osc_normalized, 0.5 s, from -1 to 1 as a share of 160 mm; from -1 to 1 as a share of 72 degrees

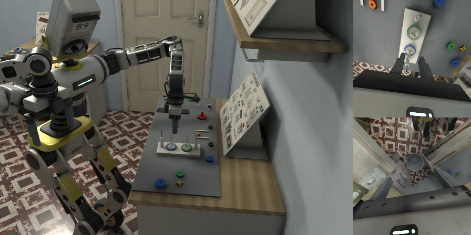R 277 -292 1080, 0 0 -100, 0 100 0, 110. L 422 171 890, 1 0 -100, 41 -91 0, 36. Base. Camera 922 -747 1539, -41 76 -50, 87 49 2

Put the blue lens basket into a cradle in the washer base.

[0.000, 0.000, 0.000, 0.000, 0.000, 0.000, -1.00, 0.709, 0.088, 0.116, 0.000, 0.000, 0.000, 0.13, 0.000, 0.000, 0.000]
